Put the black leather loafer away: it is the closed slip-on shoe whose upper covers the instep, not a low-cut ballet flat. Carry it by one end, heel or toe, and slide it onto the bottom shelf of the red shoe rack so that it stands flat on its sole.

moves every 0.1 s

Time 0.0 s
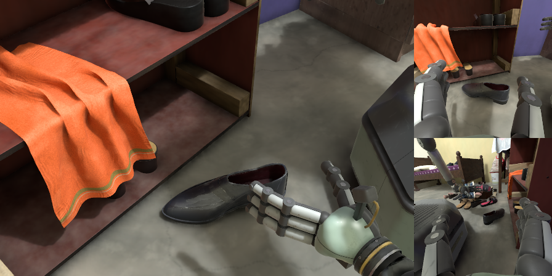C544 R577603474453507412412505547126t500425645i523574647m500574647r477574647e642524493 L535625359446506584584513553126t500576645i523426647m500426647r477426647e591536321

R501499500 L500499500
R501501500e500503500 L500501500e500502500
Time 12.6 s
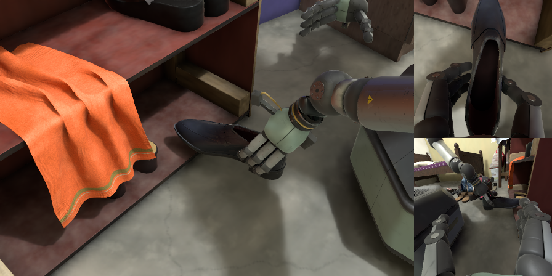C544 R577626474453507412412505547126t500425645i523574647m500574647r477574647e642547493 L526658409455585527552500585046t500537644i523472646m500473646r477469646e577557324

L468504533500513500500e474504527
L461505538500508501500e476507539
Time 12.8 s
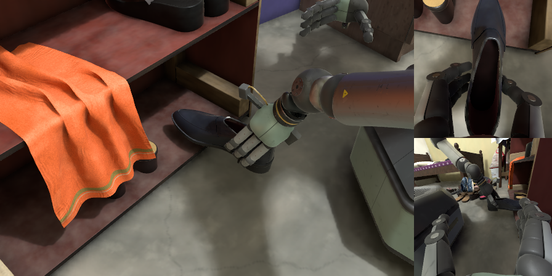C544 R577626474453507412412505547126t500425645i523574647m500574647r477574647e642547494 L519659416458585531560501580046t500537644i523472646m500473646r477469646e571558329

L461506537e480506545
L460505538501501500500e480504549
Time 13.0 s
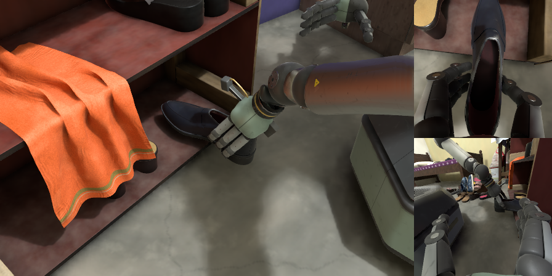C544 R577626474453507412412505547126t500425645i523574647m500574647r477574647e642547493 L511661425458585532562501578046t500537644i523472646m500473646r477469646e567560339

L461505536e481501551
L465504531e482499549
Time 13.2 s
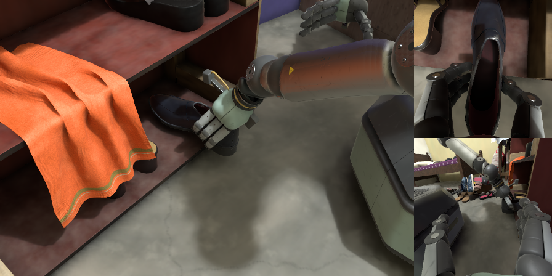C544 R577626474453507412412505547126t500425645i523574647m500574647r477574647e642547493 L502663433459585533563500578046t500537644i523472646m500473646r477469646e563560350

L470504527
L475505521
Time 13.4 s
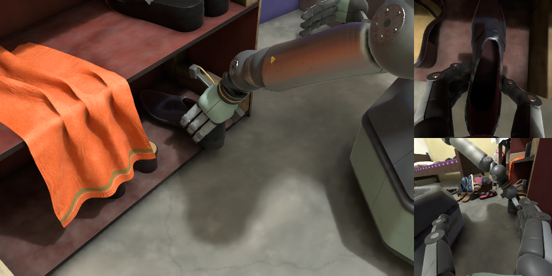C544 R577626474453507412412505547126t500425645i523574647m500574647r477574647e642547494 L495664439459585533563500578046t500537644i523472646m500473646r477469646e559559360

L482506516
L488506510
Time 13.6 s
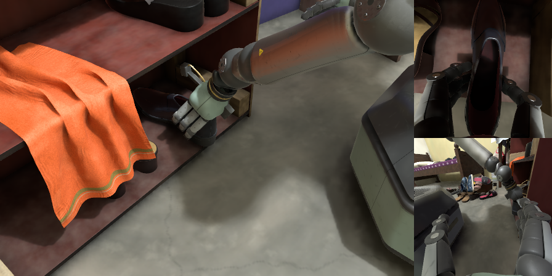C544 R577626474453507412412505547126t500425645i523574647m500574647r477574647e642547494 L491666442459585533563500578046t500537644i523472646m500473646r477469646e557557369

L492504508
L498505502
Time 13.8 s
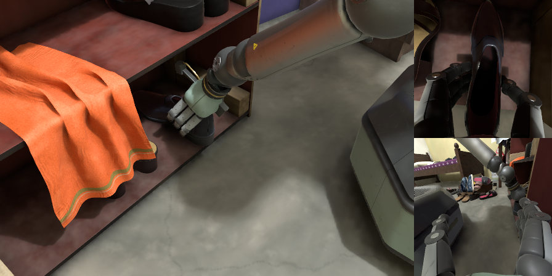C544 R577626474453507412412504547126t500425645i523574647m500574647r477574647e642547493 L488666445458584533562500578045t500536644i523472646m500473646r477471646e556555375

hold
L502502499
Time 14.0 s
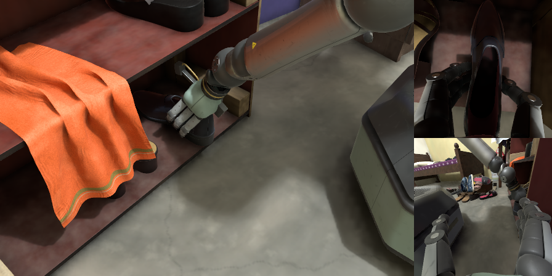C544 R577626474453507412412505547126t500425645i523574647m500574647r477574647e642547493 L488667445458585533562500578046t500536644i523472646m500473646r477469646e556555376

hold
L502501498
